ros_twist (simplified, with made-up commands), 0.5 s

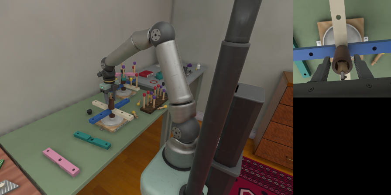R 524 -54 161, 0 0 -100, 0 -100 0, 49. Base. Camera -98 526 618, 48 -75 -46, -83 -55 4

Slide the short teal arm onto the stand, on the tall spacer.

twist: {linear: {x: -0.051, y: 0.029, z: 0.099}, angular: {x: 0.01, y: -0.03, z: 0.02}}
gripper: {position: 0.049}
cmd_vel: {linear: {x: 0.000, y: 0.000}, angular: {z: 0.000}}
